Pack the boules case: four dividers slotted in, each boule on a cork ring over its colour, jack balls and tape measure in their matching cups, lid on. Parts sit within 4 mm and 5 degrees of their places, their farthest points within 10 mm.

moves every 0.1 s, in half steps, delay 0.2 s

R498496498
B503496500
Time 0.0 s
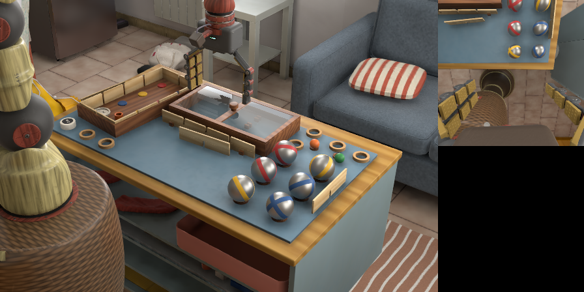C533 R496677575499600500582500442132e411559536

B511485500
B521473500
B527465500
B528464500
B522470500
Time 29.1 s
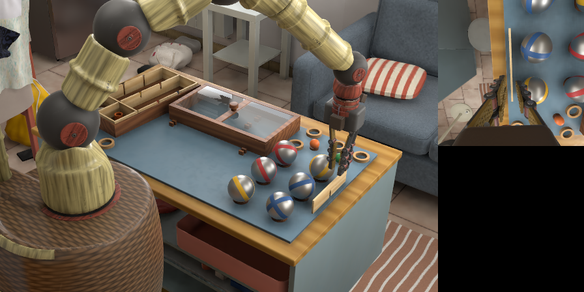C533 R572738593499600500420499560020e496602562

R496496501
hold
hold
R496496501
R494496503
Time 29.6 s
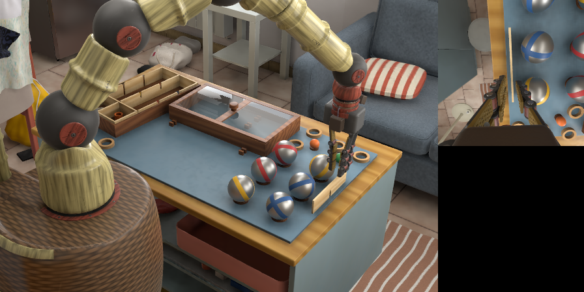C533 R572739593499600500420499560020e497603562

hold
hold
hold
R496512501
R496526503
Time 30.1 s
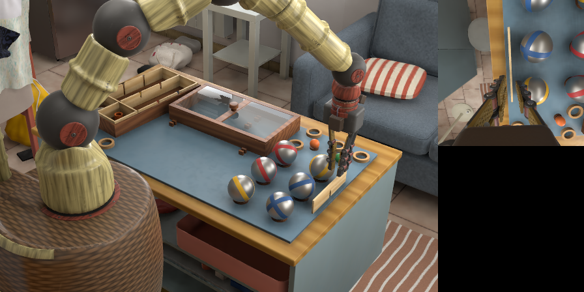C533 R572739593499600500420499560020e497603562

R496540501
R498542500
R496538499
R498524500500500498480
R498510500
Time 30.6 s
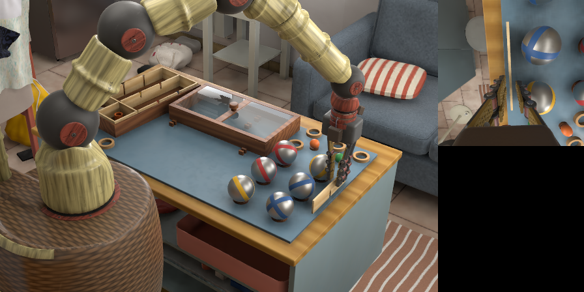C533 R572747593499600500420499560020e500607563

R496502499
R496496499500500500500
hold
R498496500
hold
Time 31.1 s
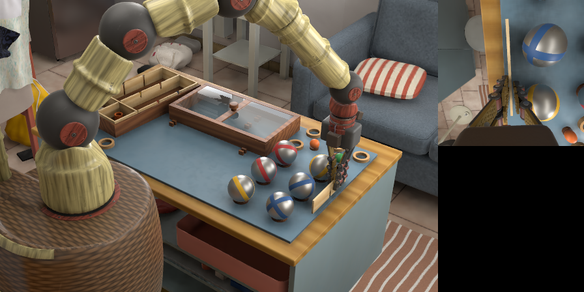C533 R572751593499600500420500560005e501610564

hold
hold
R496476499
R494452501
R492420503500494500500
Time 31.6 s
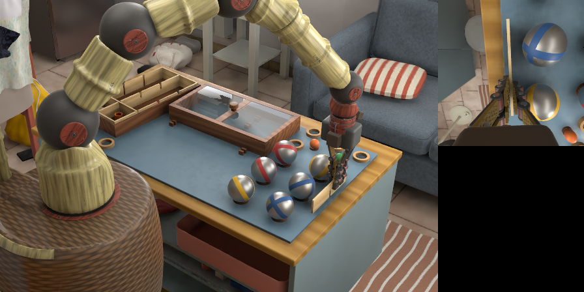C533 R572751593499600500420500560004e501610564

R485404509500486500500
R469400523500482500500
R449410537498480502500
R435428551498478502500
R425444561500476502500
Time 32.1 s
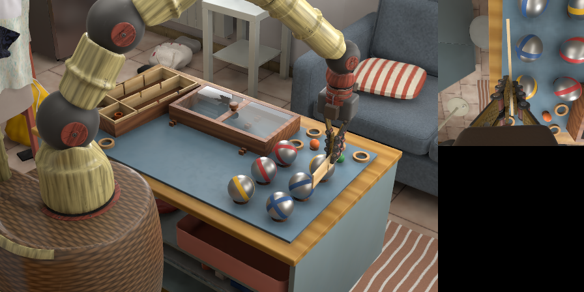C533 R567729597500600500415500552003e492597562

R418460566500476500500
R416470567500478500500
R412480567500478502500
R412486567500478502500
R412492569500478502500
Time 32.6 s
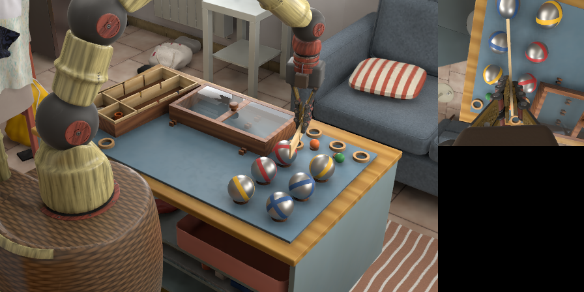C533 R547718614500600499406501533003e477586567

R412496569500478502500
R412500569502478502500
R414502569502478502500
R412504567500478502500
R412508567500478500500
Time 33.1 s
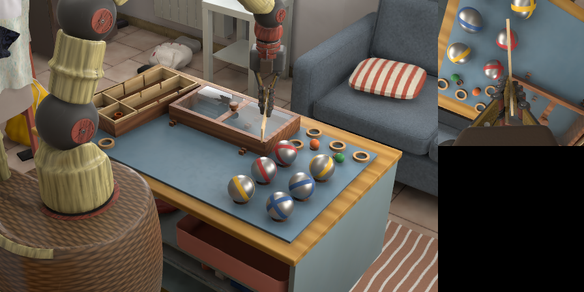C533 R524717633500600499401500513003e466583575

R414510567502478500500
R414510567502478502500
R416510567502478502500
R416510567500478502500
R416510567500478502500
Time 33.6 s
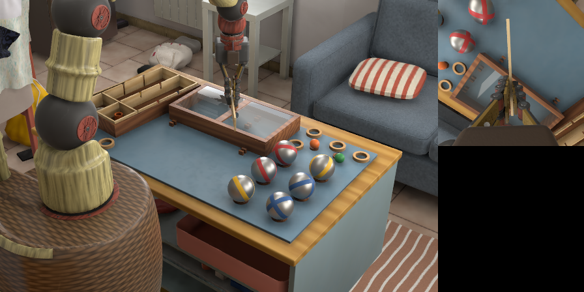C533 R501720651500600499400500492003e456584584

R416512567502478502500
R416510567502478502500
R416510567502478502500
R416510567502478502500
R418510566502478500500
